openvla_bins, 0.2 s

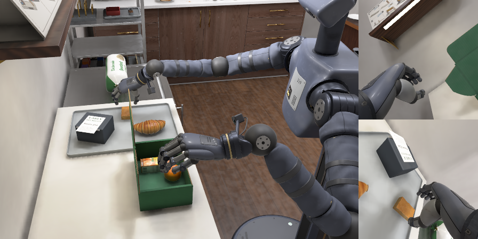R -236 -79 1494, -18 61 77, -97 0 -22, 66, tips 15 6 125, 21 87 125, 4 88 125, -13 88 122, -27 88 109. L -22 111 811, -65 65 39, 76 52 38, 22, tips 15 -28 125, 21 -65 125, 4 -65 125, -12 -66 122, -28 -68 109. Base. Camera 833, 1 -84 -54

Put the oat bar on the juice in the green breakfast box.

127 127 131 129 130 130 177 128 128 128 128 128 128 128 128 128 128 128 128 128 128 128 128 128 128 128 128 128 57 128 128 128 128 128 128 128 128 128 128 128 128 128 128 128 128 128 128
